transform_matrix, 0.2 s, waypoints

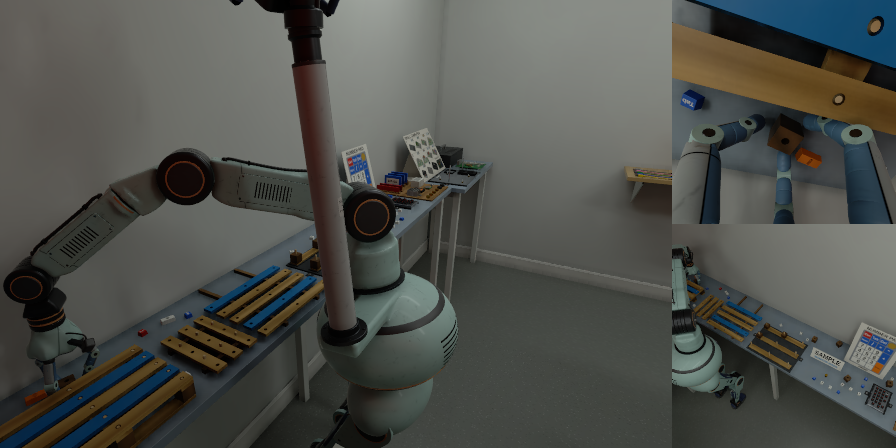R 434 484 825, 0 1 -100, 25 97 1, 50, tips 0 -33 146, 29 17 147, -28 16 147. Base. Camera -400 737 1433, 49 -79 -37, -86 -52 -2
matrix: -0.967 0.255 0.003 0.434 0.255 0.967 0.009 0.484 -0.001 0.010 -1.000 0.825; gripper: 0.050; thumb: 0.000 -0.033 0.146; index: 0.029 0.017 0.147; middle: -0.028 0.016 0.147
base: 0.000 0.000 0.000

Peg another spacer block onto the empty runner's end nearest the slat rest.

matrix: -0.967 0.256 0.004 0.434 0.256 0.967 0.010 0.484 -0.001 0.011 -1.000 0.825; gripper: 0.048; thumb: 0.000 -0.030 0.146; index: 0.026 0.015 0.147; middle: -0.025 0.015 0.147
